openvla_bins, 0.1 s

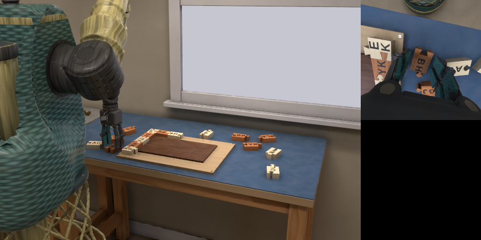R -288 94 1687, 1 94 33, -87 -16 48, 55. Base. Camera 678, -1 -95 -33

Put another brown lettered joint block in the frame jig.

128 131 129 128 128 128 125 128 128 128
